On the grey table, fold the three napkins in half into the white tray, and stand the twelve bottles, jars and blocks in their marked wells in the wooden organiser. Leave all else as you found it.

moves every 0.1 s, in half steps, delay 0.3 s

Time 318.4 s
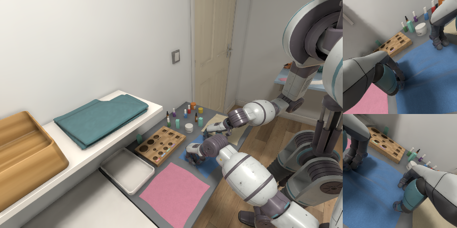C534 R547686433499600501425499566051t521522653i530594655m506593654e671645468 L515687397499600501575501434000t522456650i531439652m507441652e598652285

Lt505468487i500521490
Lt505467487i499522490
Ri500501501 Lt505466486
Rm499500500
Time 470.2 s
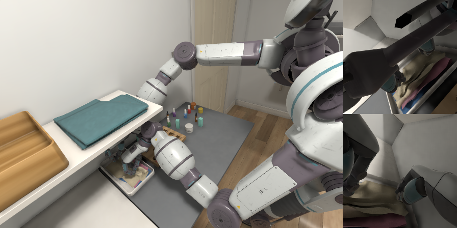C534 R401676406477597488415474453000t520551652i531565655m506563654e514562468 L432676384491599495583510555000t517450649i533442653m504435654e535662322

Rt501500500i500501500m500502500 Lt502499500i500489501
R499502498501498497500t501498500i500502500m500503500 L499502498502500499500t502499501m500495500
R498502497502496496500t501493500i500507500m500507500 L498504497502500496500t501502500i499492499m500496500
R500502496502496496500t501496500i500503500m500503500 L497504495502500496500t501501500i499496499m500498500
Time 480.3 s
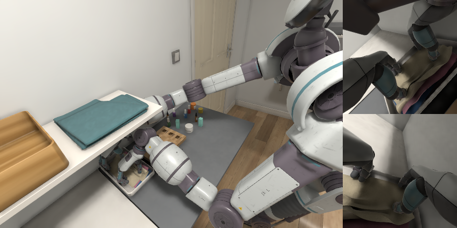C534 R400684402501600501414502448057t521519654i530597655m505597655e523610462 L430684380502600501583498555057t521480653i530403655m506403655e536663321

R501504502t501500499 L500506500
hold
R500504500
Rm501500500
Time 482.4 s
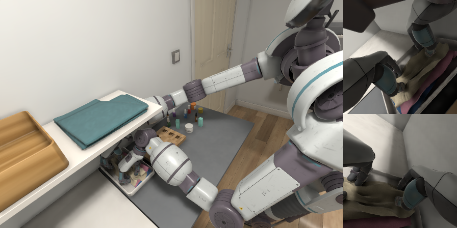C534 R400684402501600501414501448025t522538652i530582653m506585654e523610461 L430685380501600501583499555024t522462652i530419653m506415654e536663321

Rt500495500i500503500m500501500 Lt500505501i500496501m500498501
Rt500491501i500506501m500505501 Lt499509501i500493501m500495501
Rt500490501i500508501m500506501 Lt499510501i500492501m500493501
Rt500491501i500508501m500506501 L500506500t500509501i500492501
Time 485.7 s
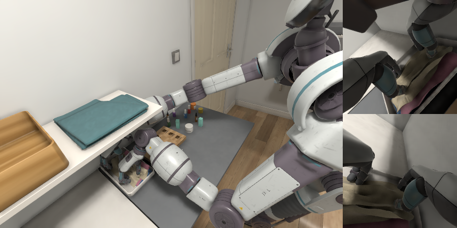C534 R400684403501600501414501448037t521529653i529588655m506587654e523610462 L431684380501600501583498555033t521469653i530415654m506414654e536663321

Rt501511497i500491498 Lt500499500i500502500m500503500
Rt500505499i500494499m500497501 L500502500t499503502i500500501m500499501
R500506500t499501501i500496500m500498501 L500504500t499506502i500499501
Rt498495502i500499501m500500501 L500506500t499506502i500498501m500499501
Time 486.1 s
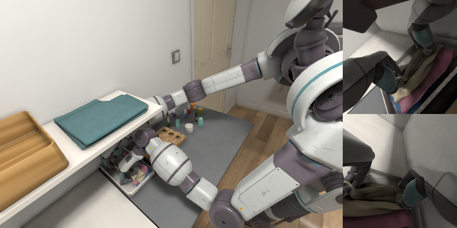C534 R400685403501600501414501448002t524552648i530574652m506577652e523610462 L430685380501600501583498555002t523448648i530428651m506424652e536663321

Rt498490504i500503502m500501502 Lt499506502
Rt498490503 Lt500506502i500497502
Ri500504501m500501501 Li500496502m500499501
Rt500494501i500504501m500502500 Lt500506502i500495502
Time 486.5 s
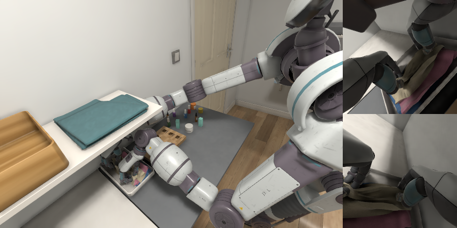C534 R400684403501600500414501448004t523550650i530573653m506576653e523610461 L430685380501600501583498555006t522452650i530428652m506423653e536663321

R500506500t500494501i500505501m500504500 Lt499508502i500493502m500498501
Rt500493501i500506501m500504501 Lt499509502i500492502m500497501
Rt500494501m500504501 Li500492501
Rt500495501i500505501 Lt500508501i500492501m500499500
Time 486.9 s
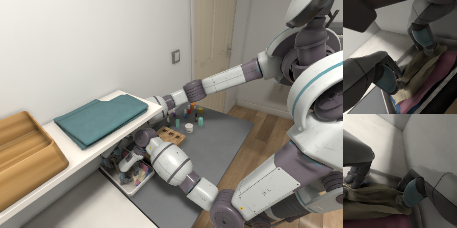C534 R400684403501600500414501448014t521542652i530575654m506577654e523610462 L431685380501600501583498555012t522457652i530427653m506422654e536663321

R498506501t500495501 L498506501t500507501i500493501
Ri500504501 Lt500507501
Rt500499500i500501500 L500506500t500502501i500499501m500501500
Ri501500500m500499500 Lt501496500i500502500
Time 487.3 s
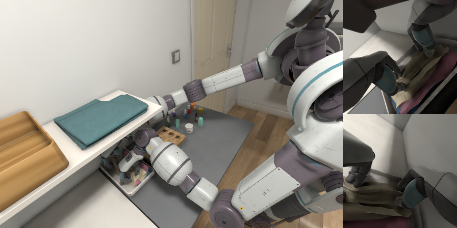C534 R401684402501600500414501448023t521537653i530580654m506580654e523610462 L431684380501600501583498555022t521462653i530420654m506419655e536663321

Rt500505499i500498500 Lt501486497i500508498m500505498
Rt501511498i500494499m500497499 Lt502478493i500514495m500508497
R500504500t501516495i499490497m500495498 Lt502483495i500511497
Rt501513496 Lt501495499i500503500m500502500
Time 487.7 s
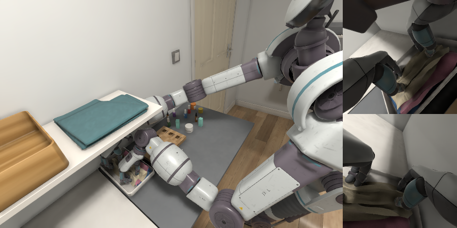C534 R400684403501600500414501448023t521536653i530580654m506580654e523610462 L431684380501600501583498555018t522460652i529421654m506421654e536663321

R500504500t500504499i500497499m500498500 Lt500502501i500499501m500499501
Rt500498502i500501501m500500501 L500504500t500504502i500498501
R500504500t500496502i500503501m500501501 Lt499505502i500497501
Rt500496502i500502501 L498506501t499505502m500500501
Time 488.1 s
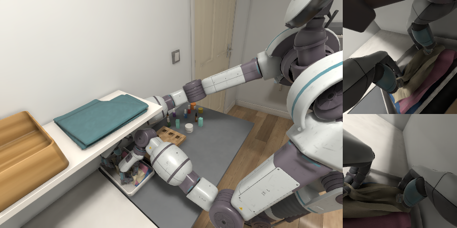C534 R400684403501600501414501448005t522549650i529572652m506576653e523610462 L431685380501600501583498555001t522449650i529429652m506426653e536663321

R498506501m500500501 Lt499505501i500497501
Rt499497501i500501501 Lt500505502i500497502m500500501
Rt499497501
Lt500504501i500497501
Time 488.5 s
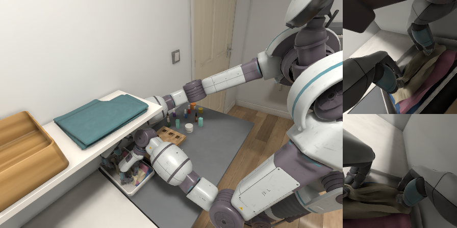C534 R400684403501600501414501448009t522546652i529574653m506576654e523610462 L430685380501600501583498555005t522453651i529428653m506426654e536663322

Lt500503501
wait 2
R500506500t500498501 L500506500
R500504500t500501500i500499500m500499500 L500504500t500500501i500500501m500501500
Rt501512497i500492498m500495499 Lt501489496i500507498m500505498
Rt503524490i500484494m500491496 L499504498t503477491i500515495m501509497
Rt504532485i500479491m501488495 Lt504469485i500520491m501512495
Rt504531485
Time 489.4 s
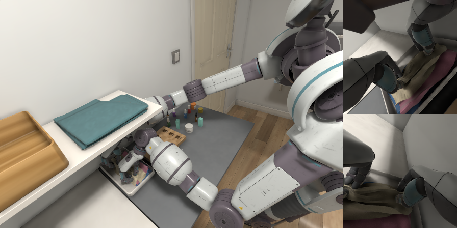C534 R400684402501600501414501448009t522545652i529573654m506575654e523610462 L430684380501600501583498555006t522453652i529427654m506426654e536663322

R498502501i499479491 Li499520492
Rm500490496
Ri498478491 Lt503471486i499521491m500508496
Rt503531485
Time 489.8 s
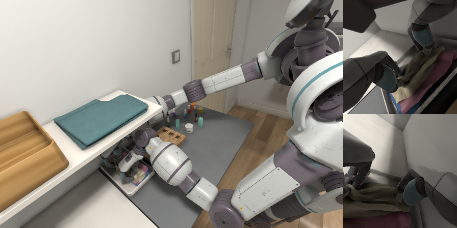C534 R400684403501600501414501448002t523549651i531571654m507571653e523610462 L430685380501600501583498555000t523448650i530429653m506432652e536663321

Rt504532485i500477490m500490495 Li499522491
Lm500508497
Rm501489496
Lt504470486m501508497
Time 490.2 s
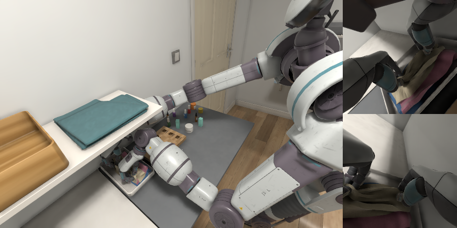C534 R400684402501600501414501448001t521549651i527571654m506571653e523610462 L430684380501600501583498555000t523448651i531429653m506433652e536663321

Ri501476490 L500504500i501523490
Rt504533485 Lm501508496
R500502500 L500502500i498523490
R500498500498500501500m500489495 L500500500500500500500t501470486i492521491m500508496
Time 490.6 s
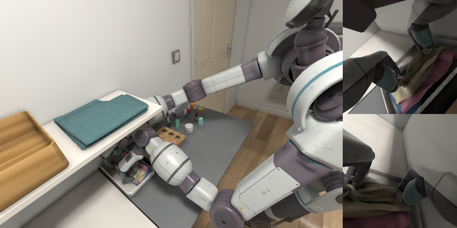C534 R400684403501600500414501448001t522549651i528571654m506570654e523610462 L430684380501600501583498555000t522448651i529429654m506434652e536663321

R500494500498502504500t504534484i499476489 L501494502499500503500m501509496
R502488499497502507500i499475489 L500488500496500505500t504471486i497523490
R502482499497500507500t504534484 L502484499496500505500i501525489
R500480500495500508500 L502482499496500505500t505470485
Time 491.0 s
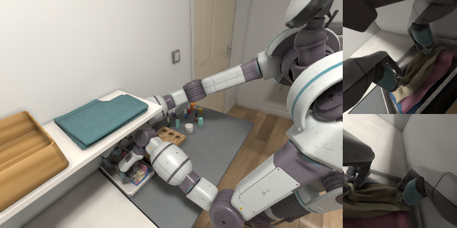C534 R400683403500600500414500449001t522549652i528571654m506570654e524610463 L430684380500600501583499555000t521446651i528429654m505433653e536663321

R500482500495500508500 L501482502497500507500m501511495
R503484501495500508500 L501482502497500507500
R500484500496500505500 L500484500496498505500
R500490500498500504500 L500488500495498503500
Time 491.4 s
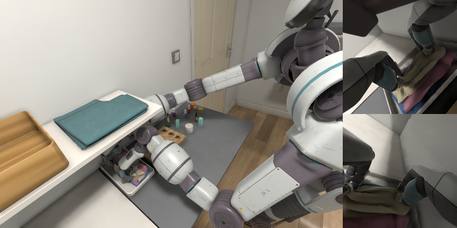C534 R400680403495600497414494449001t522549652i528571654m506569654e526611467 L430680380496600498583504555000t522446651i529429655m506433653e536663321

R500494500 L500494500
R500500500498500501500
hold
R500500500
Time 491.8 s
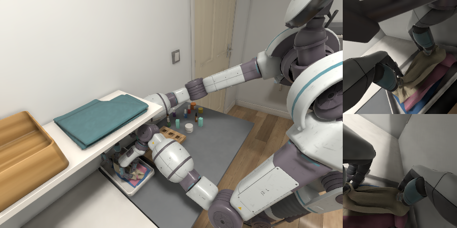C534 R400677403492600495414490449001t522549652i528571654m506569654e527612470 L430678380494600495583508556000t522446651i529429655m506433653e535663321

hold
R500498500499502503500 L500498500499500503500
R500494500498502504500 L501494502498502504500
R503488501497500507500 L503488501497502507500
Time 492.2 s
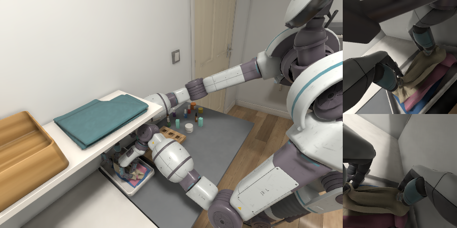C534 R400677402491599495414490449001t522549652i528571654m506569654e527612470 L430677379494600495583508556000t522446651i529429655m506433653e535663321

R503480501495500510500 L503480501495502510500
R503480501493502511500 L503478501493500511500
R501478502491502512500 L503476501493500511500
R503478501492500514500 L502476499493502511500e494496487
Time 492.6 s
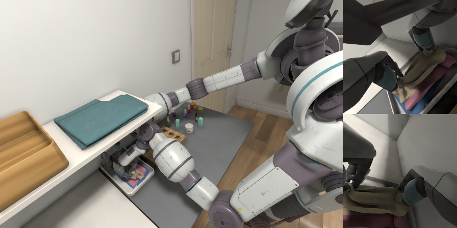C534 R400674402486599492415484450001t522549652i528571654m506569654e529613473 L430675379489599493583513554000t522446651i529429655m506433653e535663320

R501478502494500513500e516506526 L502476499493502511500e493496485
R503476501493502511500e514504522 L502476499493502511500e493496488
R500476500491502512500 L503476501493502511500
R501480502493500511500 L503480501492500510500
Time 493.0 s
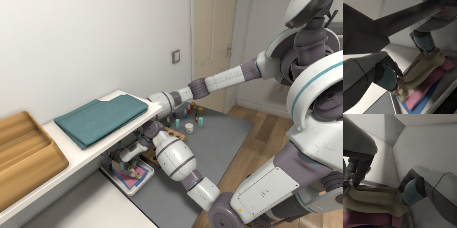C534 R400669402477597487416474452000t522550652i528572654m506569654e533615478 L430670379480597488582523553000t522446651i529429655m506433653e535662317

R503486501494500509500 L500486500495500508500
R500492500497500507500 L500492500496500505500
R500500500
L500498500500500500500
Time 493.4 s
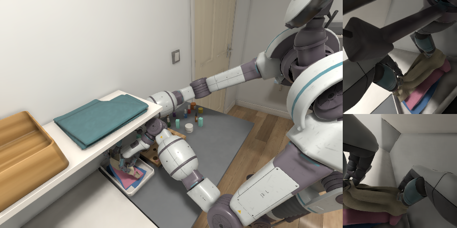C534 R400664402470594483418465454000t522550652i528572655m506569654e536616481 L430665379473595483580532551000t522446651i529429655m506433653e534662316

hold
L500500500
hold
R501496502498500501500 L503498501
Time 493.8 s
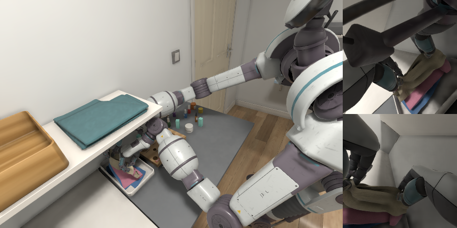C534 R400664402469593483419464454000t522550652i528572655m506569654e536617482 L430664379472595483580533551000t522446651i529429655m506433653e534662316

R503492505 L504492502499500503500
R507488507498500504500 L507488507496500505500
R511486510497500507500 L511486510496500505500
R512490512496500505500 L513488513498500504500
R513496513 L514494515
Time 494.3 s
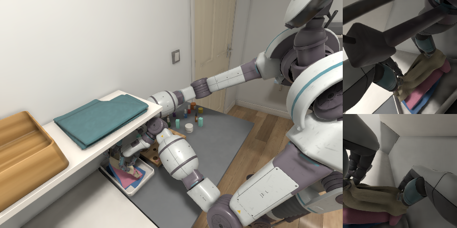C534 R401663403468593482419463454000t522550652i528572655m506569654e537617483 L431664379471594482579534551000t522446651i529429655m506433653e534662316

R514500515 L514500515
R514502515 L514502515
R511502514502500499500 L513500513
R509502511 L509500511
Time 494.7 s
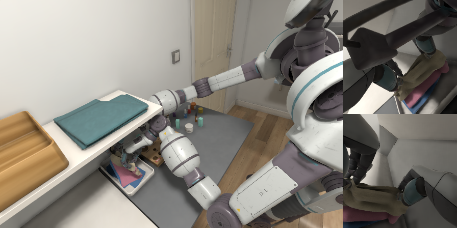C534 R403661405465592480420460455000t522550652i528572655m506569654e541618487 L433661382469593481578536550000t522446651i529429655m506433653e534662318

R506500506
L501502502
hold
hold
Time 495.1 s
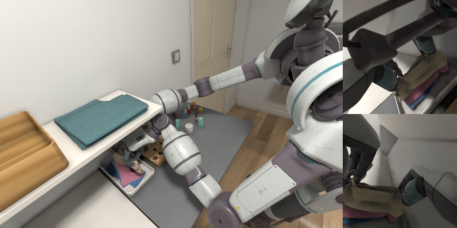C534 R406661408466592481420461455000t522550652i528572655m506569654e542618489 L436662385469593481579536550000t522446651i529429654m506433653e535663320

hold
hold
hold
hold
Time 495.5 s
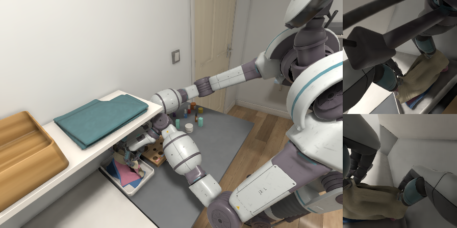C534 R406662408466592481420461455000t522550652i528572655m506569654e542618489 L436662385469593481579536550000t522446651i529429654m506433653e535663320

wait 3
R501492502498500501500 L504492502498500501500e493496497
R505486504498500504500 L506484506498500504500
R508484509497500507500 L510482508495500508500e503500508
R514488515496500505500 L515486512495500508500e512508516
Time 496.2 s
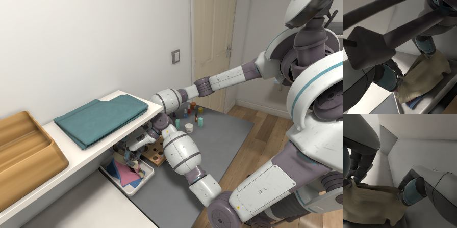C534 R406662408466592481420461455000t522550652i528572655m506569654e543618490 L436662385469593481579536550000t522446651i529429654m506433653e534662320

R519492523 L520492521
R521498527500500500500 L521498527500500500500
R516502523502500496500 L517502524500500496500
R509504515503500493500 L511506514503500493500
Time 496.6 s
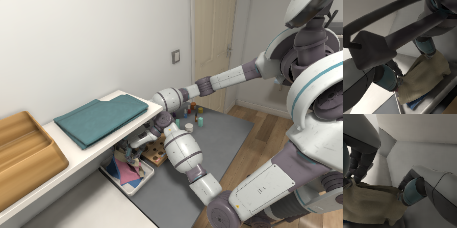C534 R408658410463590479421457456000t522550652i528572655m506569654e546619494 L438658387465591478577541549000t522446651i529429655m506433653e536663322

R501516502505498492500 L501516502505500490500
R494530494507500489500 L493528493509500488500
R491534489507500489500e473488479 L488532488509500488500
R490530487507500489500 L488532488509500488500
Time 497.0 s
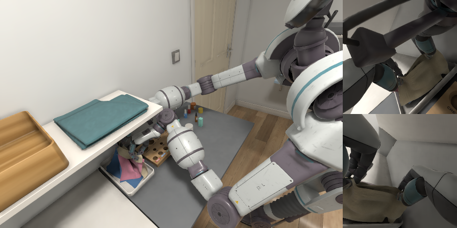C534 R411659415465592480420460455000t522550652i528572655m506569654e547618496 L441659391468593480578538550000t522446651i529429655m506433653e537664326

R486526490507500489500 L489528486509500488500
R488528484507500489500 L489528486507500489500
R485522483507500489500 L488524484505500490500
R485518483506500491500 L488520484506500491500
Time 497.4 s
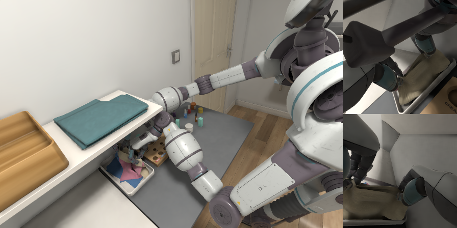C534 R409666413473595484417469453000t522550652i528572655m506569654e542616491 L439666389477596485581527552000t522446651i529429654m506433653e539665326

R488514488505500492500 L489514486506500494500
R494512490 L492510491504500495500
R495504496 L495504496
R499502498502500499500
